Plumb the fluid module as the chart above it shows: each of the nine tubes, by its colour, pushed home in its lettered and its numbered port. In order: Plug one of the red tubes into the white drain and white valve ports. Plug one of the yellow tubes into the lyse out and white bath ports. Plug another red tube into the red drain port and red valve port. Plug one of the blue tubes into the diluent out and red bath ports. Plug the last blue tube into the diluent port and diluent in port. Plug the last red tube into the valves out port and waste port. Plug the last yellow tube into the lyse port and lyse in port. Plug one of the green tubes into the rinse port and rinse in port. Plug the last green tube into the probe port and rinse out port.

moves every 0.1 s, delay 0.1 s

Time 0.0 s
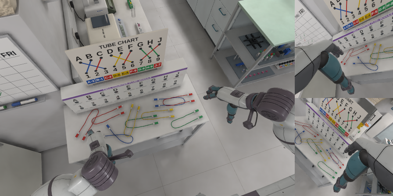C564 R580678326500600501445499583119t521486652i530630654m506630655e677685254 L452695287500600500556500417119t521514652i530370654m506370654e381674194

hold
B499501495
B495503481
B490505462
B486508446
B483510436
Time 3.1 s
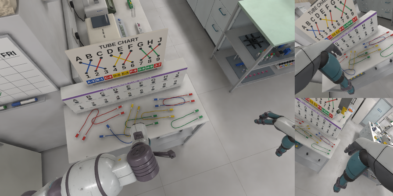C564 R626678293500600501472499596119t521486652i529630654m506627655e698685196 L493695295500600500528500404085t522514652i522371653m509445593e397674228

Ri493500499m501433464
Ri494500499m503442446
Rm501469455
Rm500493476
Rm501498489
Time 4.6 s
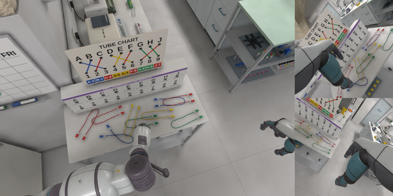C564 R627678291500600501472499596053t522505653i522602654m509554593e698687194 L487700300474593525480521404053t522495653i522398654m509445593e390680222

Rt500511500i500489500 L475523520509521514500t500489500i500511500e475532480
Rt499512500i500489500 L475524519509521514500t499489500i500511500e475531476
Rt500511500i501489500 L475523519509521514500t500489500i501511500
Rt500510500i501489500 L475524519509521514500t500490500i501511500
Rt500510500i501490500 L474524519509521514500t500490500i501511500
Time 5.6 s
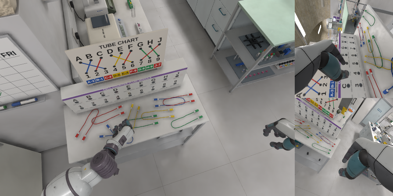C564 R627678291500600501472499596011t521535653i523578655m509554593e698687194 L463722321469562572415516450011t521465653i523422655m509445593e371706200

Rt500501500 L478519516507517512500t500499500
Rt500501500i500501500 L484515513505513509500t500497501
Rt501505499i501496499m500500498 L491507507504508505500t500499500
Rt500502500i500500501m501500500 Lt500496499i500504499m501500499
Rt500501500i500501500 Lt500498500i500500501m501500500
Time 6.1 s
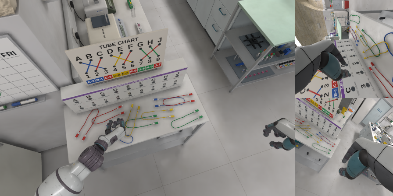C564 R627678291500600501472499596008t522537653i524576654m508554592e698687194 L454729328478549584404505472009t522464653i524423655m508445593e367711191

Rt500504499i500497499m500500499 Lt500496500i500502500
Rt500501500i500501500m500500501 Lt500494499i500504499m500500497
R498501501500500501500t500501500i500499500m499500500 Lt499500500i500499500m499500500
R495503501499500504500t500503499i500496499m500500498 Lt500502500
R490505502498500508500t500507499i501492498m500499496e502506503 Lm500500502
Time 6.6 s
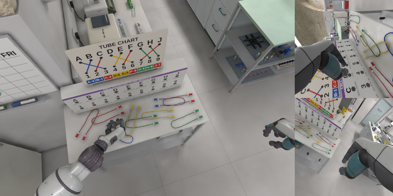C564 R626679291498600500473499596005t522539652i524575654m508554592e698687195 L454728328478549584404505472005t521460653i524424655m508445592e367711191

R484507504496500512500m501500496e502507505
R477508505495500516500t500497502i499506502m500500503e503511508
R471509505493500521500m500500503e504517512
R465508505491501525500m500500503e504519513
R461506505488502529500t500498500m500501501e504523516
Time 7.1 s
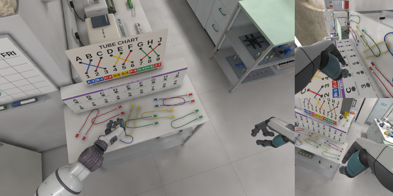C564 R612682293468594490473500596006t522539654i523577655m509554592e700693199 L455728328478549584404505472007t521462653i524423655m509445593e367711191

R456502504485502532500i500501500e503524519
R453496504481502535500e502526523
R452491505477502537500e501526525
R452485507472502539500e500527527
R454479509467502540500e498528530
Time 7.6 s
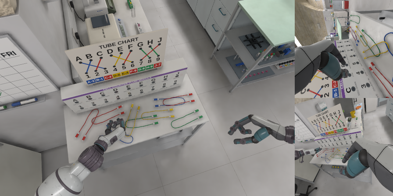C564 R590679294425558469472515595007t522538653i524578655m509555593e701704209 L455728328478549584404505472007t521462653i524423655m509445593e367711191

R456475512462502540500e496528532
R459473518457501540500e493525534
R463473525452500538500
R466477533447498536500
R467483539443497533500
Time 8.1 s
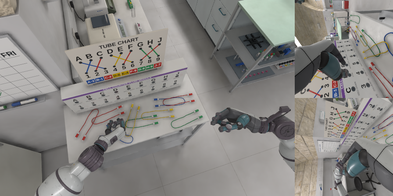C564 R569662303413470461451552570007t522538653i524578655m509555593e698717227 L455728328478549584404505472007t521462653i524423655m509445593e367711191

R466493546440495530500
R463503550439494527500e480513541
R459514551438494524500e481497536
R454524552435494521500e478492537
R447538555429494519500e474497542
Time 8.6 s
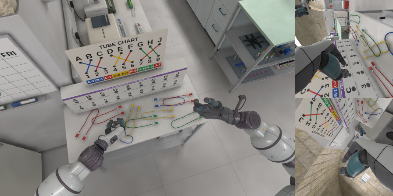C564 R555659327442419511419559508008t522538653i524578655m509555593e689726247 L455729328478550584404505472007t521462653i524423655m509445593e367711191

R447544550434496515500e474494539
R455548538444499509500
R462549527450501506500
R467549518454503503500
R470550511458504500500
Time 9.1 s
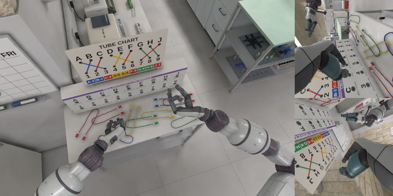C564 R531686353458464583409513460008t522538653i524578655m509555593e675725267 L455728328478549584404505472007t522462653i524423655m509445593e367711191

R473548505462504498500
R477547500466504496500
R482544496469504495500
R485540491473504494500
R488536489476504494500
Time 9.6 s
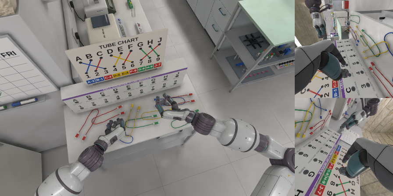C564 R521710354464514592407496464008t522538653i524578655m509555593e669720274 L454728328478549584404505472007t522462653i524423655m509445593e367711191

R491532488479503494500e490490509
R494528488482503494500e492491507
R495522489486502495500e492491506
R496516491489502496500
R498512494492502497500
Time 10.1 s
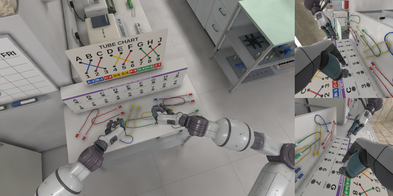C564 R517726347472546584405494471008t522538653i524578655m509555593e663716279 L455728328478549584404505472007t522462653i524423655m509445593e367711191

R499507496495501498500
hold
hold
R498501500500501500500 L498500501
R486506501500508499500 L487504503499502500500
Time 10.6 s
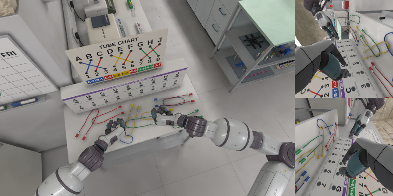C564 R516728346473550582404495472008t522538653i524578655m509555593e662716280 L454728328478549584404505472007t522462653i524423655m509445593e367711191

R471512503500516499500 L474508506499503500500
R458517506500524500500 L461512509500504499500
R451518507501528501500e426511545 L456514511500505499500
R449518507501530501500e414507544 L454514512500505500500
R450517507502530500500 L456513511500506500500
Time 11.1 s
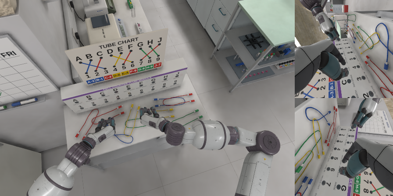C564 R499737350507551586401495511008t522538653i524578655m509555593e633720298 L437734332484550585402505479007t522462653i524422655m509445593e365714184

R451517507502530500500 L457512510501505500500
R451519507501530500500e400506523 L457513510500505500500
R450519508501530500500e397504514 L456513511500505500500
R450519509501530500500e398505506 L455513511500506500500
R450520509501530499500e397507497 L455513511501506500500e501514504
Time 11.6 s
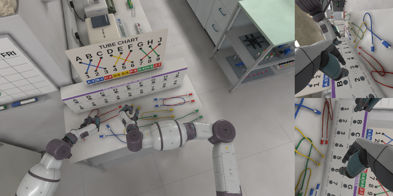C564 R476746354549551571419495559008t522538653i524578655m509555593e584723309 L415740338493550586401506488007t522462653i524422655m509445593e365723182

R450520510501530499500e397509488 L455514511501505501500
R452522511502529500500e402510480 L456511512501504501500
R457530510502527500500e412515475 L459513510500504500500
R471533509501520500500e436518477 L469509508500503500500
R488535506501511500500e467520486 L483506504
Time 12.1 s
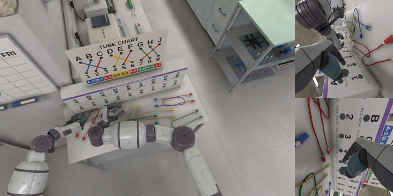C564 R456760357577550540456496590008t522538653i524578655m509555593e539729300 L394747343500550587400506497007t522462653i524422655m509445593e366729187

R500525504501504500500e491513495 L496499502500501501500
hold
R501501501
hold
hold
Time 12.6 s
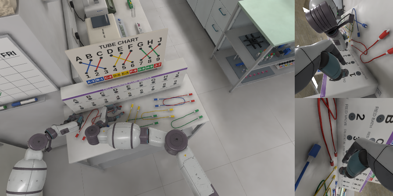C564 R456766358578550538459495591008t522538653i524578655m509555593e537733299 L393747343501550587400505498007t522462653i524422655m509445593e366728188

hold
R500513501
R499526501500499500500
R498532501
R498525501
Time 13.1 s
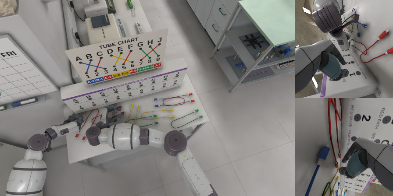C564 R456774359578550538458495591008t522538653i524578655m509555593e536737298 L393747343501550587400505498007t522462653i524422655m509445593e366728187

R499515500
hold
hold
Rt502499500
Rt502501501i501497500
Rt502504501i501494500
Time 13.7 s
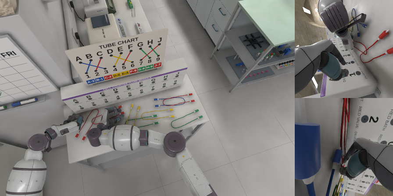C564 R455777359578549539458495591007t520539653i523578655m509555593e536740298 L393747343501550587400505498007t522462653i524422655m509445593e366728187

Ri501494500
Rt501507499i501492499
Rt501507499i501491499
Rt501507499
Rt501503499i501494498
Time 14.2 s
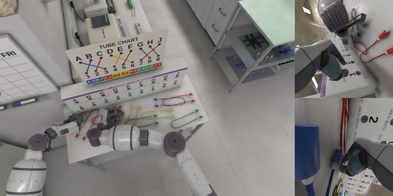C564 R455777359578549539458494591000t520544654i524574656m509555593e536739298 L393747343501550587400505498007t522462653i524422655m509445593e366728187

Rt502507497i502490496m500500497
Rt502512496i503485495m500499496
hold
Rm500500496
Rt501510497m500500496
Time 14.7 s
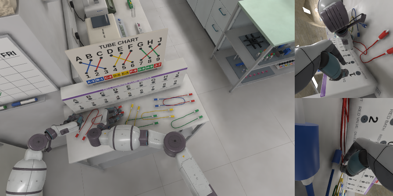C564 R455777359578549539458494591000t521545653i524574656m509554589e536739298 L393747343501550587400505498007t522462653i524422655m509445593e366728187

Rm500500496
Rm500500496
hold
R500500499m500500496 Lt500502501i500498500
R500488499499499500500 L500500501499499499500t500505501i499495500
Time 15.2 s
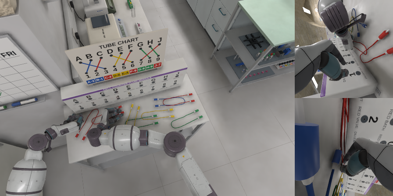C564 R455777359578549539458494591000t521545653i524573656m509554582e536739298 L393747343501550587400505498008t521462653i524422655m509445593e366728187

R500472499500498500500i502486495m500501497e505482504 L501500501498498498500t500506500i499493500
R500454498503494499500i501488496m500501498e511470508 L504497500494495495500i499495500
R499445495506489498500t502507498i501492497m500501498 L508495500489492492500
R498442493508484496500t502505499i501494498m500501500 L511493501484489489500
R498442493509482496500t501505499m500500501e525465510 L512492503482487487500
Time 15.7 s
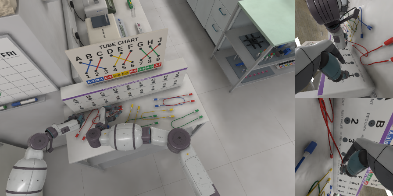C564 R454755358572544554445490583000t521544653i524573655m509556579e543727302 L395746343498562578402515486017t521468653i523416655m509445593e366725189

R498444493510481495500t501507498i501492498e528462509 L511493503480486486500
R499443493510481495500t501509498e531463508 L511494503480486485500
R499444493510481495500t501510497i501490497e533467507 L511494503480486485500
R499443494510481496500t501511497i502489497m500500499e533467505 L511493503480486485500
R498444494510481496500t501512496i502488496e533467503 L512494504480486486500
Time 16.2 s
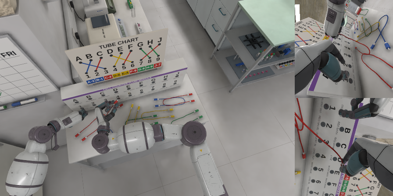C564 R452725355552527581420483557000t521544653i524572655m509555580e558709305 L401744344501586552415528455017t521468653i523416655m509445593e368716196

R499442495510481496500i502487496 L513493504481486486500
R499444495509482495500e534470500 L516496504482487487500
R499443496509482496500e533470498 L516496505483488487500
R498442496509483496500e534471497 L519496506483488488500e509485516
R499444497508483496500e532475496 L519498506483488488500e509485517
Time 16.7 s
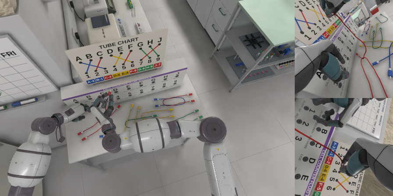C564 R450696353525509597405483526000t521544653i524572655m509555579e574693305 L410742345514596524435527429017t521468653i523416655m509445593e372709205

R499441497508484496500e531475495 L520495507484488488500e510485518
R500443497508483497500e530478494 L520498506484489488500e509490516
R499442498508483497500e530478493 L519497506484489488500
R499443498508483496500e528479492 L519498505484488489500
R499442498509483496500e526479491 L519497506484488489500
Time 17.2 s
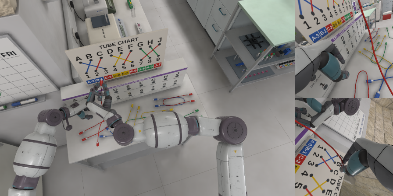C564 R448665351497494600401488496000t521544653i524572655m509555579e589681301 L420740347532595501457515411017t521468653i523416655m509445593e377702213

R499444498508484497500e523478490 L519499505484489489500
R499448499507485497500e519478489 L517498505486490489500
R499456500506487497500e515481490 L514499504489491491500
R499474501504492498500e509489494 L508500502493494494500
Re504495497
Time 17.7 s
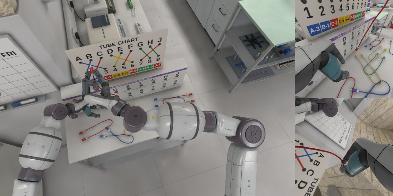C564 R447642350474483595404495473000t521544653i524572655m509555579e596672297 L429739348548587487473501404017t521468653i523416655m509445593e380700218

R499500501i502489496
Rt501508498i501493498
Rt501506498i501494498
Rm500500501
Rm500500502
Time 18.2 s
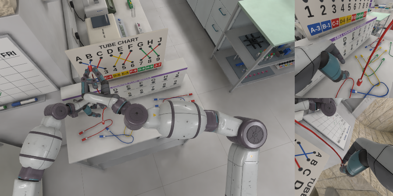C564 R447641350473483595404495472000t521544653i524572655m509555579e597671296 L429739348549586487473500404017t521468653i523416655m509445593e381700219

Rt501506499
hold
hold
L509500497
L516501495
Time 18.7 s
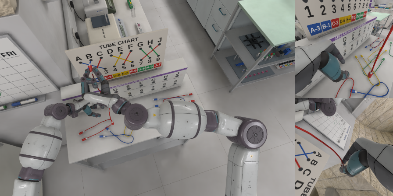C564 R447641350473483595404495472000t521543654i524572655m509555581e597671296 L430739348549586487474500404017t521468653i523416655m509445593e381700219

L514500496
hold
L500500500
hold
hold
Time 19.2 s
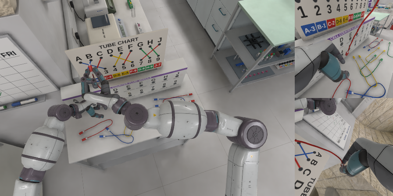C564 R447641350473483595404495472000t521543654i524572655m509555581e597671296 L433739347548586487473500404017t521468653i523416655m509445593e380699218

hold
hold
L508498509
L514497516
L513498514
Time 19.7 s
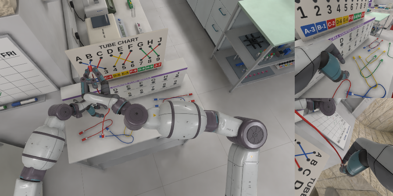C564 R447641350473483595404495472000t521543654i524572655m509555581e597671296 L435739349549586487473500404017t521468653i523416655m509445593e381699219

L505499506
hold
L499499499
hold
hold
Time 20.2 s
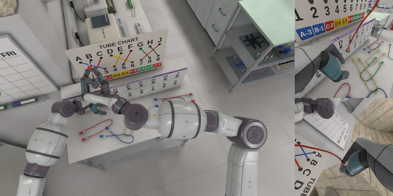C564 R447641350473483595404495472000t521543654i524572655m509555581e597671296 L437738351549586487473500404017t521468653i523416655m509445593e383699223

hold
L503497499
L506494497
L505494497
hold
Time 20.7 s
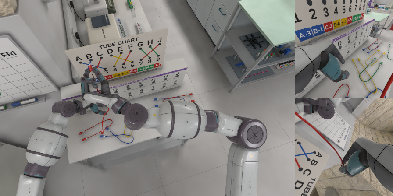C564 R447641350473483595404495472000t521543654i524572655m509555581e597671296 L439737351549586487473500404017t521468653i523416655m509445593e383699222

hold
hold
hold
hold
hold
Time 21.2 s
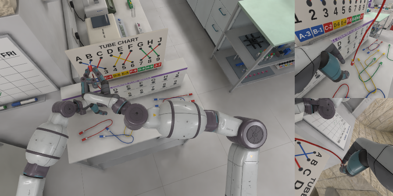C564 R447641350473483595404495472000t521543654i524572655m509555581e597671296 L439737351549586487473500404017t521468653i523416655m509445593e383698222

L494506486496500501500e496496492
L488512472492500502500e492494485
L486516461490500502500e488495478
L491515460490501502500
L506510469493501501500
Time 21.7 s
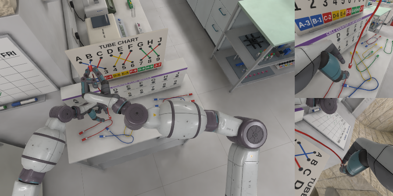C564 R447641350473483595404495472000t521543654i524572655m509555581e597671296 L434742337546585476474488404017t521468653i523416655m509445593e379697214

L520504481
L519500492
L508500498
L500500501499500500500
hold
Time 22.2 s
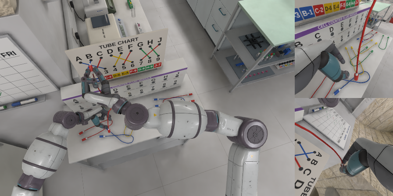C564 R447641350473483595404495472000t521543654i524572655m509555581e597671296 L440744332546585474473485405017t521468653i523416655m509445593e378696212

Rt501507498i501495499m500500501
hold
hold
hold
hold
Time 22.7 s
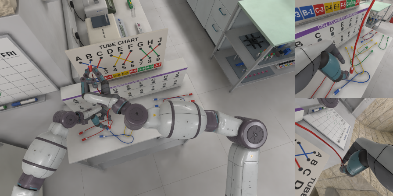C564 R447641350473483595404495472000t521544653i524573656m509555582e597671296 L440743332546585473473485405017t521468653i523416655m509445593e378696212

hold
L497494494497500504500
L495489489494500507500e505481499
L497489491495500506500
L499496496
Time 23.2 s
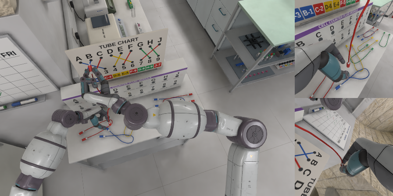C564 R447641350473483595404495472000t521544653i524573656m509555582e597671296 L438741329541586469474478406017t521468653i523416655m509445593e379693212

hold
L499501500499500500500
hold
hold
hold
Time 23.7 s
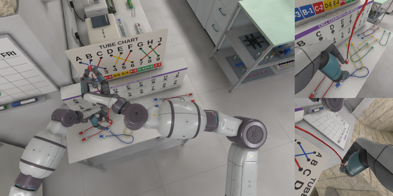C564 R447641350473483595404495472000t521544653i524573656m509555582e597671296 L438740329540586468475477406017t521468653i523416655m509445593e379691212

hold
hold
L493502511503500498500
L486504522506500495500
L485506528507500493500
